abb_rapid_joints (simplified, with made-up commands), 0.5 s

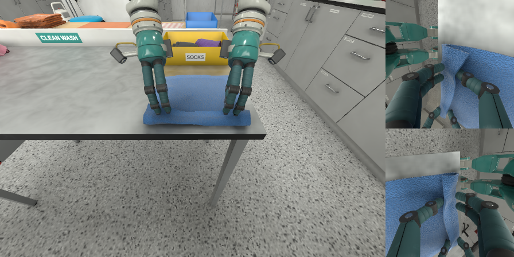R joints 91 33 -102 63 130 -80 -138, 439 -89 835, -49 14 -86, -87 5 50, 22, tips 0 -21 145, 12 18 146, -12 19 147. L joints 91 29 -101 59 130 -81 -138, 442 70 835, -49 -14 -86, 86 5 -50, 21, tips 0 20 146, 12 -18 147, -12 -19 147. Torso joints 483. Base. Head 0 48. Camera 187 0 1037, 67 0 -74, 0 -100 0
T_ROB_R: MoveAbsJ [91.2,32.6,-101.7,62.7,129.8,-79.5,-138.3], v10, fine, tool0;
T_ROB_R: g_MoveTo 22.1;
T_ROB_R: Set_thumb [0.0,-20.7,145.4];
T_ROB_R: Set_index [11.5,18.4,146.3];
T_ROB_R: Set_middle [-11.5,18.6,146.6];
T_ROB_L: MoveAbsJ [91.4,29.4,-101.2,59.1,130.2,-80.6,-138.2], v10, fine, tool0;
T_ROB_L: g_MoveTo 21.3;
T_ROB_L: Set_thumb [0.0,20.1,145.7];
T_ROB_L: Set_index [11.5,-17.9,146.6];
T_ROB_L: Set_middle [-11.5,-18.6,146.6];
Set_torso [483.0];
Set_base [0.0,0.0,0.0];
Set_head [0.0,47.9];

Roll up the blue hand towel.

T_ROB_R: MoveAbsJ [96.0,38.8,-104.9,80.0,117.7,-63.1,-128.5], v150, fine, tool0;
T_ROB_R: g_MoveTo 30.8;
T_ROB_R: Set_thumb [0.0,-24.7,145.4];
T_ROB_R: Set_index [11.5,23.8,146.5];
T_ROB_R: Set_middle [-11.5,23.4,146.8];
T_ROB_L: MoveAbsJ [96.2,35.9,-104.4,77.2,118.8,-63.9,-128.4], v150, fine, tool0;
T_ROB_L: g_MoveTo 30.7;
T_ROB_L: Set_thumb [0.0,25.0,145.6];
T_ROB_L: Set_index [11.5,-23.9,146.3];
T_ROB_L: Set_middle [-11.5,-23.0,146.5];
Set_base [-0.2,0.0,0.0];
Set_head [-0.1,47.9];
